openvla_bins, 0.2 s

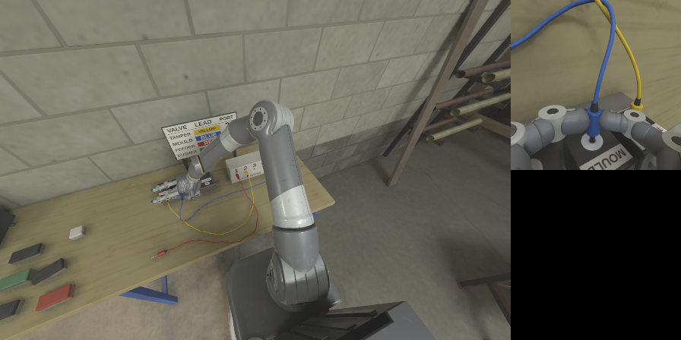R -387 143 887, -55 61 56, -77 -11 -63, 8, tips 0 -19 156, 30 126 156, 0 13 159, -30 126 155. Base. Camera 833, 0 -66 -75

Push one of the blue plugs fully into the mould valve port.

125 121 134 128 128 128 0 128 128 128 128 128 128 128 128 128 128 128 128 128 128 128
